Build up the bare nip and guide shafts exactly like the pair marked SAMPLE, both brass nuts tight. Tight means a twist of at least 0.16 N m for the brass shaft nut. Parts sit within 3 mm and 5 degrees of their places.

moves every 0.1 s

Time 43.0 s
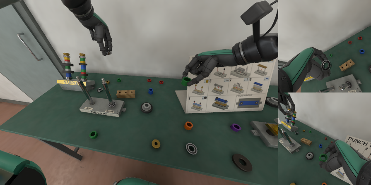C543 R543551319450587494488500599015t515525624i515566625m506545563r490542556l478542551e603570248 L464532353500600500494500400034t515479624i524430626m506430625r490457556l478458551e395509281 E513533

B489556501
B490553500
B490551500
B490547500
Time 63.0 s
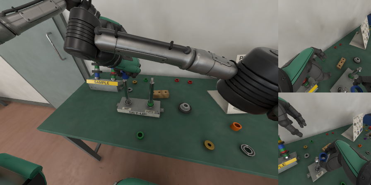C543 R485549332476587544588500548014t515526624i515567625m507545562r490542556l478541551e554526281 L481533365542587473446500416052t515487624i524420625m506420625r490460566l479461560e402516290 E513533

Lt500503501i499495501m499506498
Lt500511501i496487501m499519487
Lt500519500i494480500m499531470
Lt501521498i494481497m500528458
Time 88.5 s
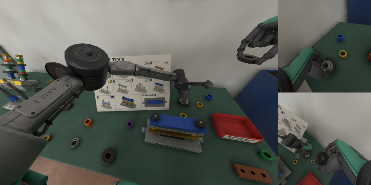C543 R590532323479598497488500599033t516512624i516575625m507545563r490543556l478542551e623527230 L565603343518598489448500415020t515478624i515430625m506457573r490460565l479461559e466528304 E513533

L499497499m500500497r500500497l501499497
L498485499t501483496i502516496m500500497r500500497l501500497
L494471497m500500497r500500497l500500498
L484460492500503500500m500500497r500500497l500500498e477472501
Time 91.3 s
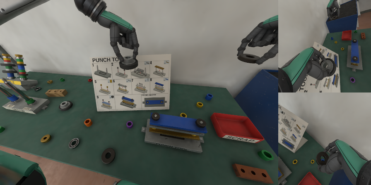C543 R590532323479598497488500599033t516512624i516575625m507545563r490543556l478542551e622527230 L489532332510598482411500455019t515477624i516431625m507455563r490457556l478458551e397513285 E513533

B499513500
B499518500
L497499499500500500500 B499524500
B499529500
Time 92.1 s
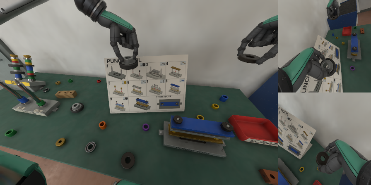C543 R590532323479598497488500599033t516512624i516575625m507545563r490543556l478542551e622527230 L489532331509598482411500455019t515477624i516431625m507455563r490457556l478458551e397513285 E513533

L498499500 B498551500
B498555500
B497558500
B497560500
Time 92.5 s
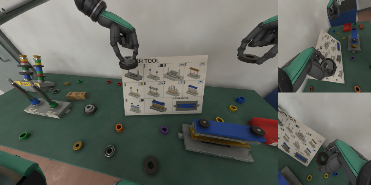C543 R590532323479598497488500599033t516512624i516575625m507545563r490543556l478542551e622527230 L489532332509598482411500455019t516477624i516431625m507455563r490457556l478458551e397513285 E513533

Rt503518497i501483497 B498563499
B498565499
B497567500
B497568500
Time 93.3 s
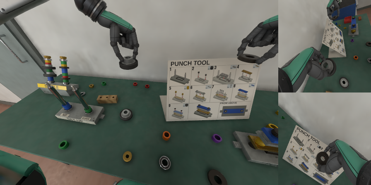C543 R590532323479598497488500599033t516512624i515575625m507545563r490543556l478542551e623527230 L489532332510598482411500455019t515477624i516431625m507455563r490457556l478458551e398513285 E513533

B498567500
B497566500
B497563500
B497561500
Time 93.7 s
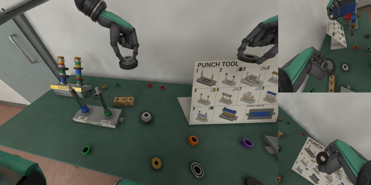C543 R590532323479598497488500599033t516512624i515575625m507545563r490543556l478542551e620527230 L489532332510598482411500455019t515477624i516431625m507455563r490457556l478458551e394513285 E513533

B498559500
B498556500
B498552499
B498548499
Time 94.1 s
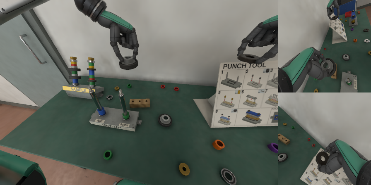C543 R590532323479598497488500599033t516512624i515575625m507545563r490543556l478542551e620527230 L489532332510598482411500455019t515477624i516431625m507455563r490457556l478458551e395513285 E513533

B498544500
B498540500
B499535500
L501499499 B499530500
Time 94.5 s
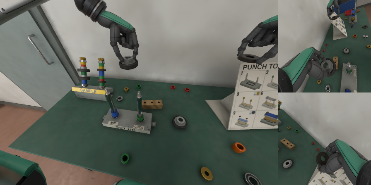C543 R590532323479598497488500599033t516512624i515575625m507545563r490543556l478542551e623527230 L489532332510598482411500455019t515477624i516431625m507455563r490457556l478458551e398513285 E513533

Rt499518498i502482497 B499525500
Lt502483496 B499520500
B500515500
B500509500
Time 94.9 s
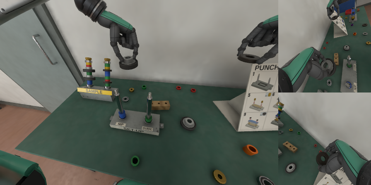C543 R590532323479598497488500599033t514512624i514575626m507545563r490543556l478542551e623527230 L489532332510598482411500455019t515477624i516431625m507455563r490457556l478458551e398513285 E513533

hold
hold
hold
hold
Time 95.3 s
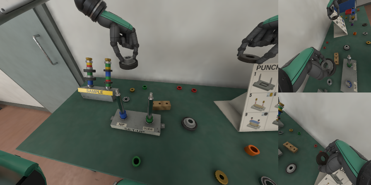C543 R590532323479598497488500599033t514512624i514575626m507545563r490543556l478542551e622527230 L489532331509598482411500455019t515477624i516431625m507455563r490457556l478458551e397513285 E513533

hold
hold
R486503497
R472507493
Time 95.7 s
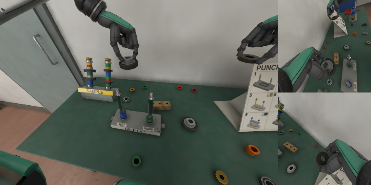C543 R588533323479598497488500599033t514512624i514575626m507545563r490543556l478542551e623527230 L489532331510598482411500455019t515477624i516431625m507455563r490457556l478458551e397513285 E513533

R458510490500499500500
R450512489
R446513489500499500500
R447513488500499500500
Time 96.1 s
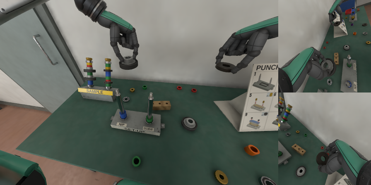C543 R571537320479598497487500599033t514512624i514575626m507545563r490543556l478542551e622528231 L489532332509598482411500455019t515477624i516431625m507455563r490457556l478458551e397513285 E513533

R448513488e495497513
R448513488500499500500e493494516
R448513488500499500500
R447513489
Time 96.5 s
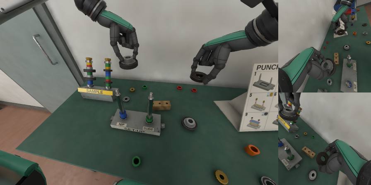C543 R546543314480598497486500599033t514512624i514575626m507545563r490543556l478542551e619526238 L489532331509598482411500455019t515477624i516431625m507455563r490457556l478458551e397513285 E513533

R447513489500499500500t503518498i503482496
R450513489
R458510490
R469507493500499501500
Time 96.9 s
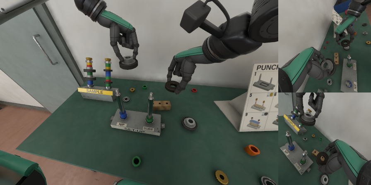C543 R526549310480598497485500599033t515512624i516575626m507545563r490543556l478542551e613526250 L489532331509598482411500455019t515477624i516431625m507455563r490457556l478458551e397513285 E513533

R484503496
R495501498
R500499499500500500500
hold
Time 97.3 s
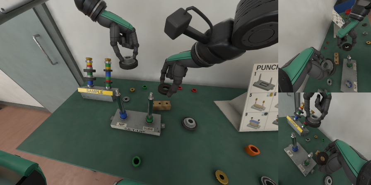C543 R521550309479598497484500599033t516512624i516575626m507545563r490543556l478542551e611526252 L489532331509598482411500455019t515477624i516431625m507455563r490457556l478458551e397513285 E513533

R498499500
R487500499e494494507
R476500498
R472501498
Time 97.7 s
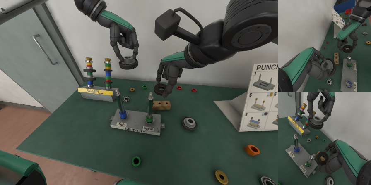C543 R516550309479598497484500599033t516512624i516575626m507545563r490543556l478542551e608524256 L489532331509598482411500455019t515477624i516431625m507455563r490457556l478458551e397513285 E513533

R476502498 Lt503484497i502517495
R485507499
R493512499
R499516499
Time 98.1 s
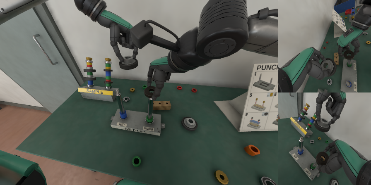C543 R509554309480598497484500599033t516512624i516575626m507545563r490543556l478542551e604524260 L489532331510598482411500455019t517478624i516431625m507455563r490457556l478458551e397513285 E513533

R500516499 Lt500483496
R500514499500500501500
R501512499499500503500
R502510500498500509500
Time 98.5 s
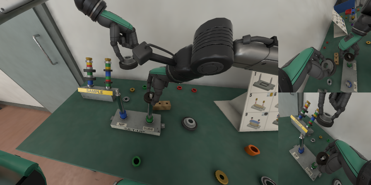C543 R509559309479598496484500599033t516512624i516575626m507545563r490543556l478542551e605528260 L489532331510598482411500455019t516478624i516431625m507455563r490457556l478458551e397513285 E513533

R503511500498500514500
R504514500498500515500
R503521500498500513500e515520482
R501535500499500508500e509520487
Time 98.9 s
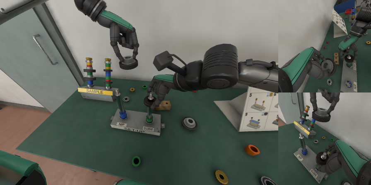C543 R509566309459591493484500599033t516512624i516575626m507545563r490543556l478542551e611536253 L489532331510598482411500455019t516478624i516431625m507455563r490457556l478458551e397513285 E513533

R501546500e504522492
R501549500e501523495
R500544500e500520496
R500531500500501500500e499514497
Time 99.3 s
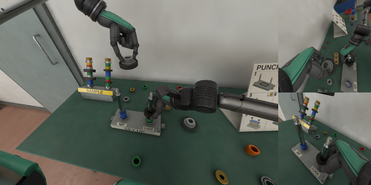C543 R510586309457590493484500599033t516511624i516574625m507545563r490543556l478542551e612545250 L489532331510598482411500455019t516478624i516431625m507455563r490457556l478458551e397513285 E513533

R500519500e499508499
R500508500
R500503500500500500500
hold
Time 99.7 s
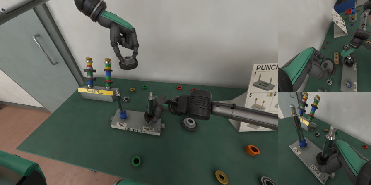C543 R509591309457590493484500599033t516511624i516574625m507545563r490543556l478542551e612548250 L489532331510598482411500455019t516478624i516431625m507455563r490457556l478458551e397513285 E513533

hold
R501499500t500514498i501488498 L491507497500506500500
R504499501t500505500i500496500 L482515496500511500500
R515496503t500499500i500501500 L476521495500515500500
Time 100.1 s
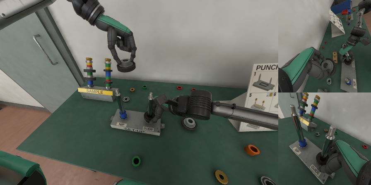C543 R510591309457590493484500599034t517511624i516575626m507545563r490543556l478542551e612548250 L485535331508598481408500462019t516478624i516431625m507455563r490457556l478458551e395516284 E513533

R528492507t499499500i500501500 L475522495500517500500
R537493518500502501500t499498500i500502500 L478521495500515500500
R539498529500504501500t499495500i500509500m500499504r500499502l500499501 L482516495499512500500
R536502538500506501500t499497500m500500506r500498506l501498505 L489509497499507500500t500483496
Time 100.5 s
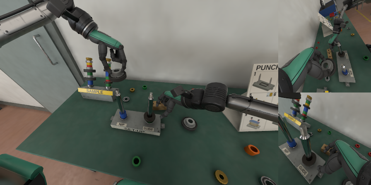C543 R521589314456590494486500599036t516509625i516577626m507545563r490543556l478542551e617545243 L477543329505598480402501480019t516478624i516431625m507455563r490457556l478458551e391521282 E513533

R534505542500506501500t499500500i499506500m500500506r500499504l500499503e499498502
R533506544500507501500m500500506r500497504l501499505e497498506
R534506544500507501500t500502500m500499505r500498504l501499504e495500508
R533506544500507502500t500501500e494503510
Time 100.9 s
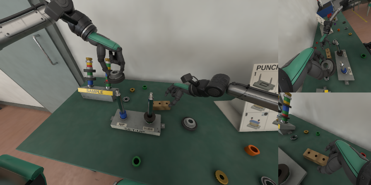C543 R536591332454589498495500600041t515508625i515584626m507544571r490540562l478540556e616545245 L475545328504598479401501484019t515478624i516431625m507455563r490457556l478458551e391522281 E513533

R533506544500507502500l500500502e492503512
R533506544501507501500m500500501r500501502
R533505544501507501500l500500501
R533507543501507501500
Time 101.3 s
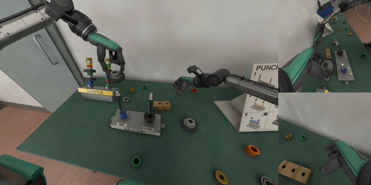C543 R552594353452588502506501600040t515509625i515584626m507543574r490540565l478539559e611547251 L475545328504598479401500484019t515477624i516431625m507455563r490457556l478458551e391522281 E513533

R533506544501508501500
R532507544501508501500
R531509541500507501500
R523514530500505500500
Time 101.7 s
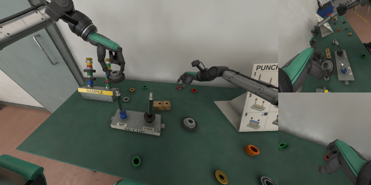C543 R566597371451587507516501599040t515509625i515584626m507543574r490540566l478539560e602550260 L475545328504598479401500484019t515477624i516431625m507455563r490457556l478458551e391522281 E513533

R513517518501503500500e484505513
R505512508501502500500
hold
hold
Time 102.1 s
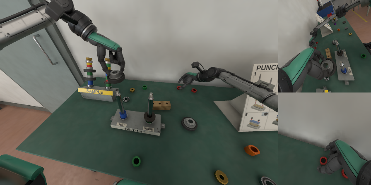C543 R569602376451587509519500598040t515509625i515584626m507543574r490540566l478539560e598551264 L475545328504598479401500484019t515477624i516431625m507455563r490457556l478458551e391522281 E513533

hold
hold
hold
R501499500
hold
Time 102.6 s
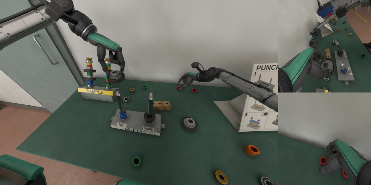C543 R569602376451587509519500598040t515509625i515584626m507543574r490540566l478539560e598551264 L475545328504598479401500484019t515477624i516431625m507455563r490457556l478458551e391522281 E513533

hold
hold
Rt500504500i500496500 L503501486
L505503473
Rt500504500 L506503468501501501500
